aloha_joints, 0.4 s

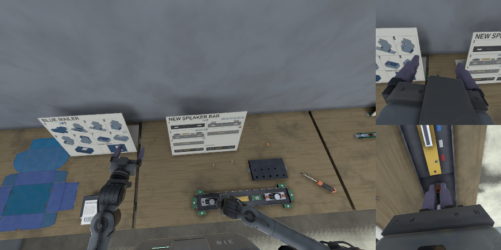R joints -26 44 -50 112 -6 -63 -22, 86 -192 36, 0 0 -100, -100 0 0, 14. L joints -45 12 0 138 0 -30 0, 371 252 312, 89 -6 -46, -15 -98 -15, 94. Torso joints 638. Base. Head -4 68. Camera 217 -4 946, 38 -3 -93, -7 -100 0
[-0.787, 0.210, 0.000, 2.407, 0.001, -0.519, 0.002, 1.00, -0.459, 0.763, -0.881, 1.961, -0.107, -1.093, -0.383, 0.15, 0.638, 0.000, 0.000, 0.000, -0.070, 1.185]

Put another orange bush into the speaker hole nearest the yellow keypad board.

[-0.787, 0.210, 0.000, 2.407, 0.001, -0.519, 0.002, 1.00, -0.452, 0.756, -0.887, 1.942, -0.102, -1.083, -0.387, 0.31, 0.638, 0.000, 0.000, 0.000, -0.069, 1.185]
